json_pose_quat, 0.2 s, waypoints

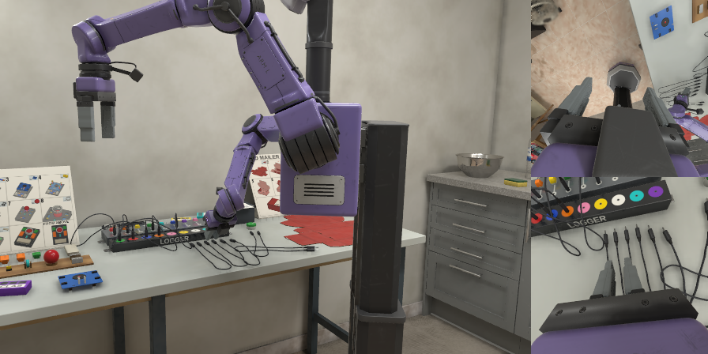R 381 -332 64, 41 -58 -71, -82 -58 0, 19. L 537 151 429, 0 0 -100, 0 -100 0, 94. Base. Camera 79 1150 503, 8 -98 -16, -100 -8 1
{"right": {"position": [0.381, -0.332, 0.064], "rotation": [0.175, 0.821, -0.425, 0.339], "gripper": 0.019}, "left": {"position": [0.537, 0.151, 0.429], "rotation": [0.000, -1.000, 0.000, 0.000], "gripper": 0.094}, "base": [0.000, 0.000, 0.000]}

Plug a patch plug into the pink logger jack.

{"right": {"rotation": [0.174, 0.822, -0.423, 0.339]}}
